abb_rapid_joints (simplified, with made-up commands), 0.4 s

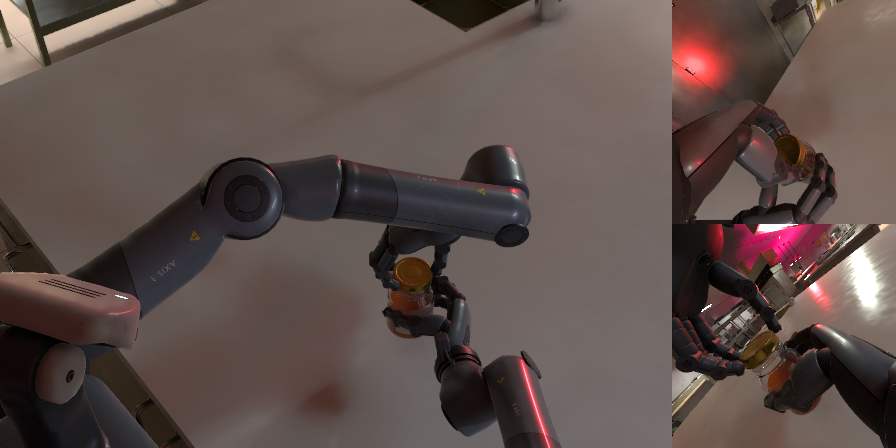R joints 72 27 -86 62 -131 -16 -63, 625 185 100, -12 98 -17, 99 12 0, 62, tips 18 8 124, 27 85 125, 6 86 125, -16 86 121. L joints 109 24 -122 53 129 -107 172, 629 183 167, 2 5 -100, 75 -67 -2, 51, tips 18 -12 124, 26 -78 125, 6 -81 125, -15 -73 121. Torso joints 725. Camera -39 -511 1153, 45 58 -68, 76 -65 -5
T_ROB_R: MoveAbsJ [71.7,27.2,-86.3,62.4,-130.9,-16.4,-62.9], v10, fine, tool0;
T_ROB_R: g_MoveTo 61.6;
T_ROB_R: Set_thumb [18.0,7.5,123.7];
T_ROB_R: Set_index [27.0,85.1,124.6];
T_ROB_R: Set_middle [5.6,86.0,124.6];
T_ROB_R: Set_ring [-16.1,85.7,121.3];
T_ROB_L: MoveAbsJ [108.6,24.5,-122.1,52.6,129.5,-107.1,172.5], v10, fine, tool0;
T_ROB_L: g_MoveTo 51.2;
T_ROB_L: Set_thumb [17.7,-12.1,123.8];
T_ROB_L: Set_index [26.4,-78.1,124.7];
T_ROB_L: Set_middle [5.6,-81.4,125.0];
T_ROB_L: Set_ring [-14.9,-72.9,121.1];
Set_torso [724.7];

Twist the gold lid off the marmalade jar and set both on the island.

T_ROB_R: MoveAbsJ [71.7,26.9,-86.4,62.0,-131.0,-16.4,-62.9], v10, fine, tool0;
T_ROB_R: g_MoveTo 46.9;
T_ROB_R: Set_thumb [20.0,38.5,118.7];
T_ROB_R: Set_index [26.0,70.8,123.6];
T_ROB_R: Set_middle [5.6,74.3,122.5];
T_ROB_R: Set_ring [-16.1,80.8,121.1];
T_ROB_L: MoveAbsJ [111.1,30.2,-122.3,56.2,129.6,-108.3,172.5], v150, fine, tool0;
T_ROB_L: g_MoveTo 36.3;
T_ROB_L: Set_thumb [21.0,-43.2,117.7];
T_ROB_L: Set_index [25.5,-61.6,121.9];
T_ROB_L: Set_middle [5.6,-68.6,122.6];
T_ROB_L: Set_ring [-15.2,-72.7,121.1];
